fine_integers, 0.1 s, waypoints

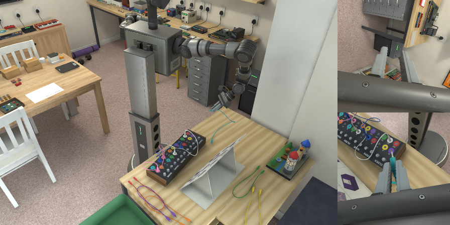R 17 -498 1058, -46 54 -71, 76 65 0, 10. L 639 226 1157, 76 -5 -64, 63 -19 76, 25. Base. Camera -1278 -1039 2115, 64 45 -62, 56 -83 -2
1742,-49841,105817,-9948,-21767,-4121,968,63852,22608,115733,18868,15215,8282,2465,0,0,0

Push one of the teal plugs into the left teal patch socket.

1752,-49841,105736,-9956,-21778,-4107,0,63814,22672,115775,18992,15168,8342,2465,36,0,-1
